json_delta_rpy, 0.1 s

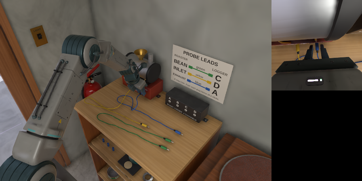R 724 169 898, 40 -3 -92, -7 -100 1, 25. Base. Camera 45 -415 1629, 57 53 -63, 64 -76 -5

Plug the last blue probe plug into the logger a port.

{"arm": {"position": {"x": -1.3, "y": -0.4, "z": 2.4}}}
